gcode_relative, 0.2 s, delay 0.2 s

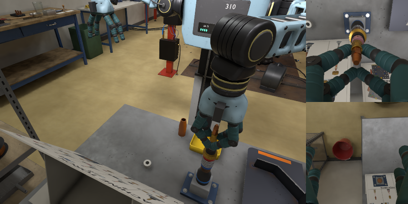R 366 -372 347, 0 0 -100, 0 100 0, 112, tips 19 -66 131, 19 66 131, -19 66 131, -19 -66 131. L 609 122 248, 0 0 -100, 1 100 0, 8, tips 19 12 130, 19 -13 130, -19 -5 127, -19 5 127. Base. Camera 914 136 554, -71 -39 -59, -48 88 0

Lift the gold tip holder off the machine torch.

T2 G91 G1 X-27.6 Y-33.4 Z-2.2 A-0.2 B0.0 C-12.0 S0.0
